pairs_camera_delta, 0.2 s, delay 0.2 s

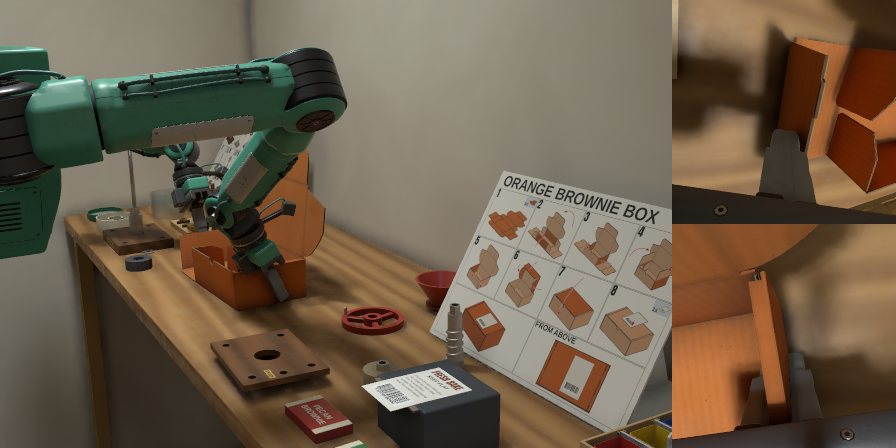R -108 131 1541, 39 81 44, 51 21 -84, 10. L -293 27 1788, 26 95 -17, 41 -27 -87, 0. Base. Camera 521, -3 -97 -24

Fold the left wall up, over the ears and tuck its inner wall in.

R: position x=+4 y=+10 z=+4 rotation rx=+1.2 ry=+0.5 rz=-1.7 grip=-1 | L: position x=+6 y=+15 z=-5 rotation rx=-2.8 ry=+0.4 rz=-1.1 grip=+1 | base forward=+0 left=+0 turn_left=+0.0
